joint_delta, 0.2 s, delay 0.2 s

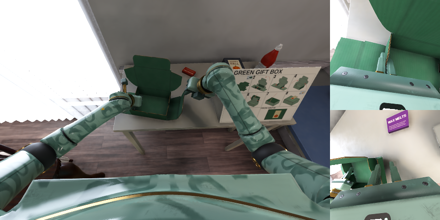R joints 31 19 -28 111 64 -112 87, 508 -128 110, 39 25 -89, -16 -93 -33, 25. L joints 35 29 -53 96 28 -69 64, 555 145 18, 65 -12 -75, -19 -98 -1, 2. Torso joints 295. Base. Camera 147 -2 584, 50 -1 -87, -2 -100 0

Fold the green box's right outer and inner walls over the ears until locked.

R385547608469534763288528 L488496492481456540503498 T499 B500500500
